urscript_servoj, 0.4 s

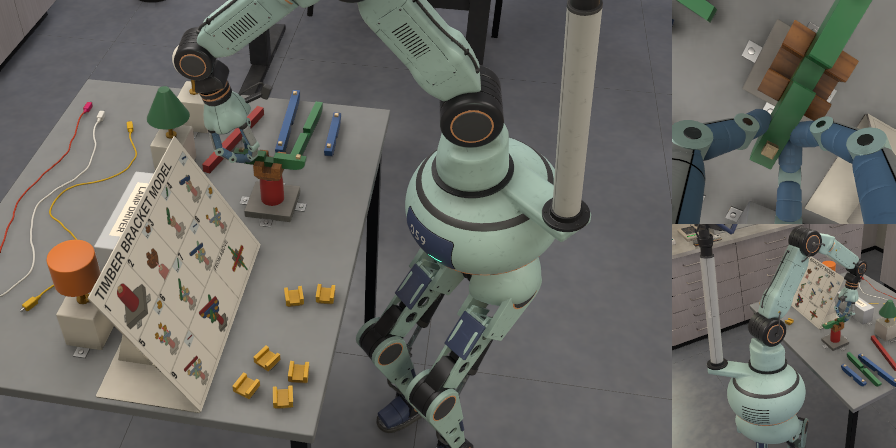R joints 39 24 100 3 65 -86, 309 -279 134, -25 14 -96, 71 70 -8, 12, tips 0 -19 146, 6 10 142, -6 10 142. Torso joints 249. Base. Camera 955 967 1225, -42 -60 -68, -82 58 -1
servoj([0.6877, 0.4208, 1.7429, 0.0522, 1.1432, -1.4927])
rq_move(234)
set_thumb([0.000, -0.019, 0.146])
set_index([0.006, 0.010, 0.142])
set_middle([-0.006, 0.010, 0.142])
set_torso([0.249])
set_base([0.000, 0.000, 0.0000])

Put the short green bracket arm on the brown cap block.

servoj([0.6877, 0.4205, 1.7418, 0.0521, 1.1445, -1.4925])
rq_move(226)
set_thumb([0.000, -0.022, 0.146])
set_index([0.009, 0.012, 0.142])
set_middle([-0.009, 0.012, 0.142])
